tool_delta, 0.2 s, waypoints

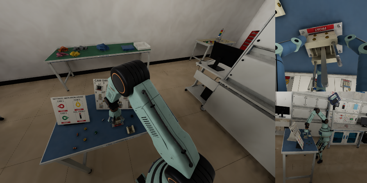R -173 701 412, 0 100 0, -91 0 41, 66, tips 0 -40 147, 36 20 146, -36 20 146. Base. Camera 748, 0 68 74, 100 0 0

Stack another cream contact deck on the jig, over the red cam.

R500500500500500500502t500498500i502502500m498501500 B500500500
